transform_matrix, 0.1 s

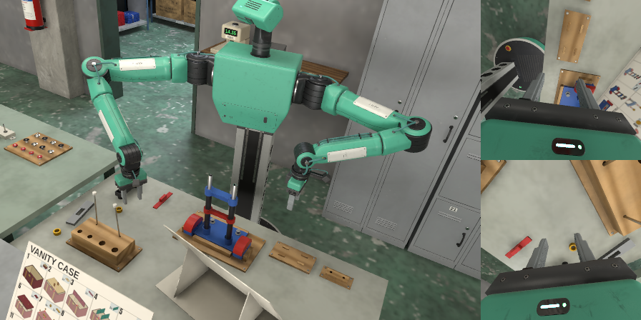R 474 -358 129, 0 0 -100, 78 -63 0, 50. L 387 258 241, 0 -1 -100, 98 -21 0, 60. Base. Camera 1537 269 1141, -82 -16 -55, -26 96 10
right matrix: 0.627 0.779 -0.003 0.474 0.779 -0.627 -0.004 -0.358 -0.005 0.000 -1.000 0.129; gripper: 0.050
left matrix: 0.207 0.978 -0.003 0.387 0.978 -0.207 -0.013 0.258 -0.013 0.000 -1.000 0.241; gripper: 0.060
base: 0.000 0.000 0.000

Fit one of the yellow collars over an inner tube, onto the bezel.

right matrix: 0.647 0.762 -0.004 0.462 0.762 -0.647 -0.003 -0.397 -0.005 -0.001 -1.000 0.097
left matrix: 0.207 0.978 -0.004 0.387 0.978 -0.207 -0.012 0.258 -0.012 -0.001 -1.000 0.241
